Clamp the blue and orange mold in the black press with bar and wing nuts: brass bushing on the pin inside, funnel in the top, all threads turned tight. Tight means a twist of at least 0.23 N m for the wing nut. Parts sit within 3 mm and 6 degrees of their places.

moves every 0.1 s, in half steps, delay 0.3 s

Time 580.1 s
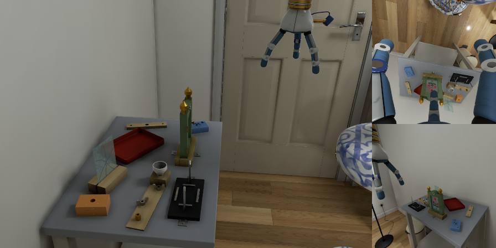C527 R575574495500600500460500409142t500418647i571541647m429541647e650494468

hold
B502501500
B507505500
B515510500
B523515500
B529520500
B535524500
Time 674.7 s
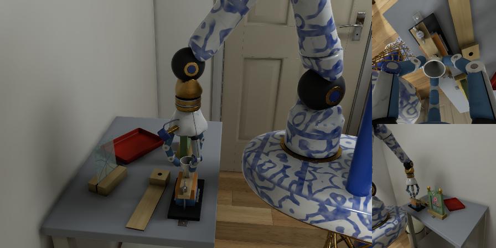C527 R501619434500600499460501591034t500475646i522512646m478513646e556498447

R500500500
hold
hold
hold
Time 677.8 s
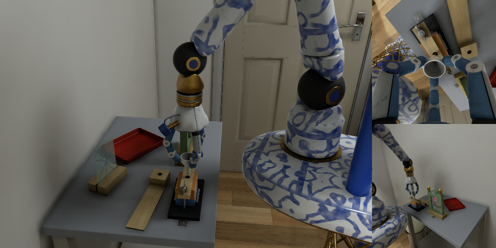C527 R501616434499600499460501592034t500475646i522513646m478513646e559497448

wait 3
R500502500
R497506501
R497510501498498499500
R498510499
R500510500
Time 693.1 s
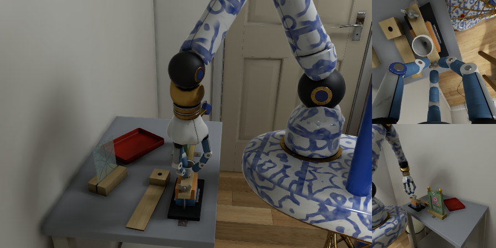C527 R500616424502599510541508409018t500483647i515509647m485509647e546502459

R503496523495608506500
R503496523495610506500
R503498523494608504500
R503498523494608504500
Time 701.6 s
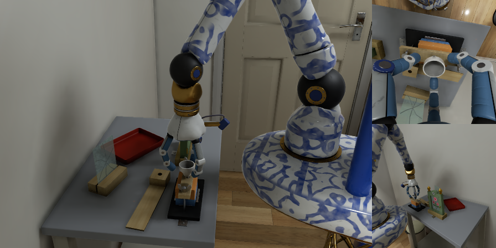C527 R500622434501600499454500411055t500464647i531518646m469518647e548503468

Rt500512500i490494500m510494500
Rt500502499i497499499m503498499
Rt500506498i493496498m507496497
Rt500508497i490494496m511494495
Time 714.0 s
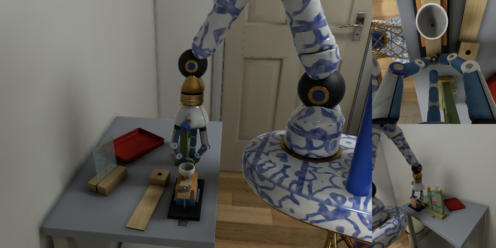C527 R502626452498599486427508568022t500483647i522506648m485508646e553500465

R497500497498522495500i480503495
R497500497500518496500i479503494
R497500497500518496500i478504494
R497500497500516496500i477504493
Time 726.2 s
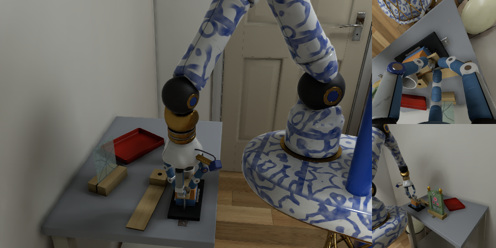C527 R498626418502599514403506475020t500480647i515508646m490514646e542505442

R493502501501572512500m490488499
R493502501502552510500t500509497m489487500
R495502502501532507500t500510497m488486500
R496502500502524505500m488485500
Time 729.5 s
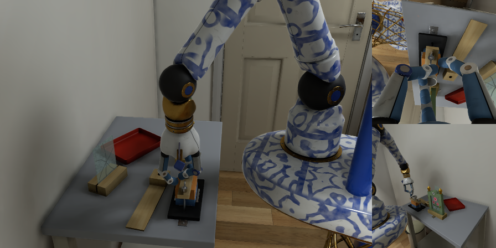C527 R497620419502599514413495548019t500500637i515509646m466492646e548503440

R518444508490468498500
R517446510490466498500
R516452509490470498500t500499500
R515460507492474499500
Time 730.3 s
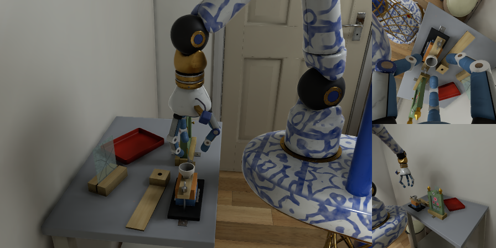C527 R502598421501600504401500516050t500467647i528516646m471516647e566495449

hold
hold
hold
hold
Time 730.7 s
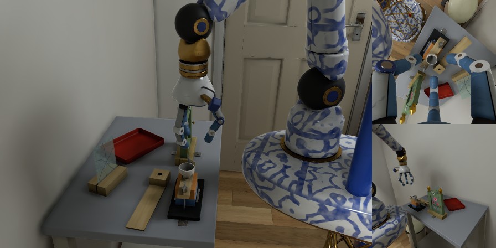C527 R503594422501600501400501505050t500467647i528516646m471516647e570495450

hold
R500498500
hold
hold
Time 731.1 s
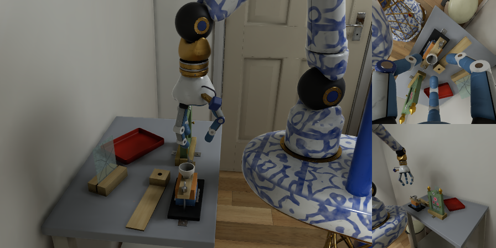C527 R504594422501600501400501505050t500467647i528516646m471516647e570495450

hold
hold
hold
hold
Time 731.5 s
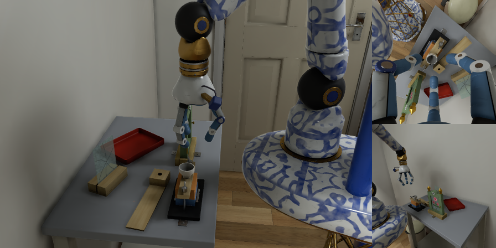C527 R504594422501600501400501505050t500467647i528516646m471516647e570495450

done
